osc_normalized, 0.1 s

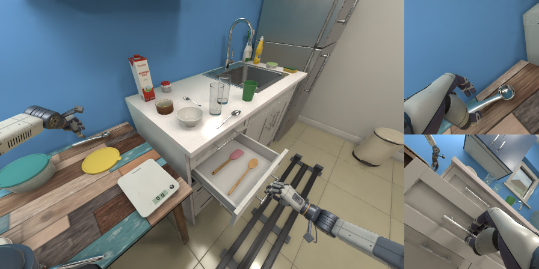R 529 -221 35, 43 62 -65, 36 54 76, 0, tips 16 40 123, 21 53 125, 4 55 124, -13 57 121, -28 55 109. L 551 728 229, 18 2 -98, -68 -71 -14, 41, tips 15 -19 124, 24 -75 125, 6 -75 125, -10 -40 66, -21 -39 60. Base. Head 12 41. Camera 133 17 694, 74 16 -66, 21 -98 0

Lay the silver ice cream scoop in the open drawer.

[0.000, 0.000, 0.000, 0.000, 0.000, 0.000, 1.00, 0.000, 0.000, 0.000, 0.000, 0.000, 0.000, 0.000, 0.000, 0.000, 0.000, 0.000, 0.000, 0.000, 0.000, 0.000, 0.020, 0.030, -0.056, 0.016, -0.010, -0.014, 0.20, 0.000, -0.013, 0.000, 0.000, 0.000, 0.000, 0.000, 0.000, 0.000, 0.000, 0.000, -0.008, -0.002, 0.000, -0.007, 0.000, 0.000, 0.000, 0.000, 0.000]
